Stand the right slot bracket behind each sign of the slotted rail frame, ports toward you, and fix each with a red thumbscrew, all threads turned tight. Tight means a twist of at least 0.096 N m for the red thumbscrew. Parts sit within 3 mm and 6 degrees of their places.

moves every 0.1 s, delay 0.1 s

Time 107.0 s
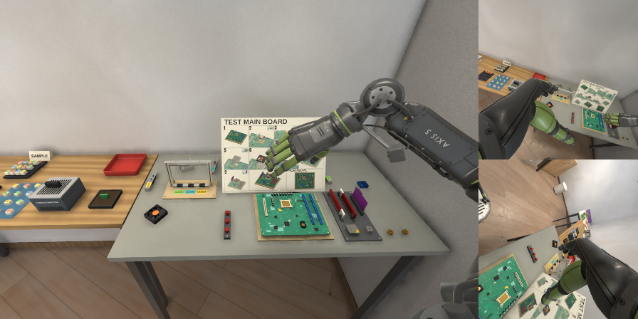C536 R535580352483588543407500463096t515488623i521606624m504606625r487607622l472604602e614566297 L424500304571565528545489412096t515512623i521394624m504394625r487393622l472396602e377529232 E475536

hold
hold
R500498498
R500497497
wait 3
B502500499
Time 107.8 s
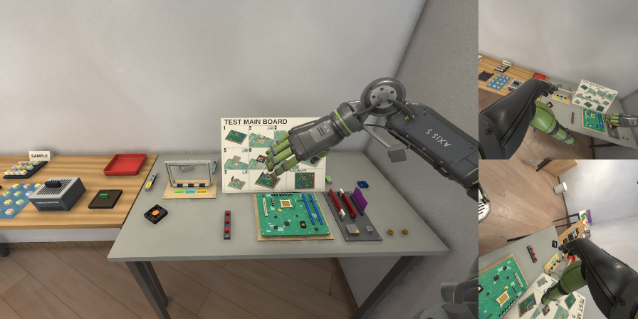C536 R535579352483588543407500463096t515488623i521606624m504606625r487607622l472604602e614565297 L424500304571565528545489412096t515512623i521394624m504394625r487393622l472396602e377529232 E475536

B508498494
B517496487
B526493481
B534491475
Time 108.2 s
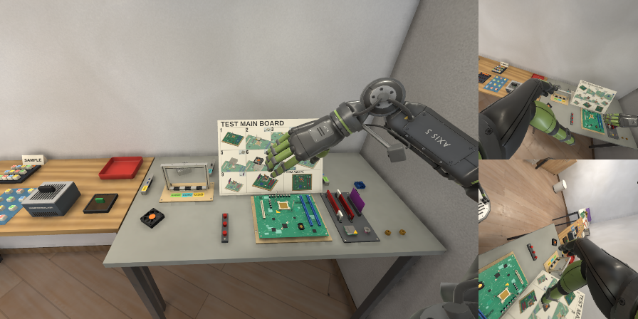C535 R535579352482588544407500463096t515488623i521606624m504606625r487607622l472604602e614566298 L424500304571565528545489412096t515512623i521394624m504394625r487393622l472396602e377530231 E475536

B541489470
B547487466
B552486462
B555485459
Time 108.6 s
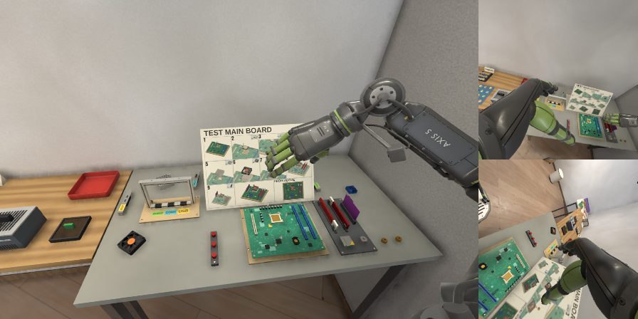C535 R535579352483588543407500463096t515488623i521606624m504606625r487607622l472604602e614565296 L424500304571565528545489412096t515512623i521394624m504394625r487393622l472396602e377529228 E475536

B557484458
B557484458
B556484458
B554485460
